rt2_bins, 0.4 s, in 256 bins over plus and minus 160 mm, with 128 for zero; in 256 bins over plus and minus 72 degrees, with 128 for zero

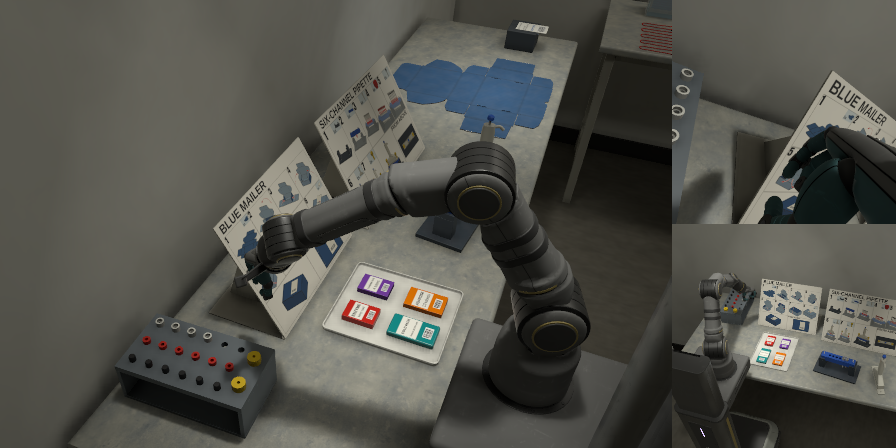R 546 39 173, -3 3 -100, 78 -62 -4, 12, tips 14 22 91, 14 57 92, 5 37 62. Base. Camera 104 736 991, 30 -72 -63, -92 -40 2

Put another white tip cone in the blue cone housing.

0 165 172 97 126 127 125 215 128 128 128 128 128 128 128 128 128 128 128 128
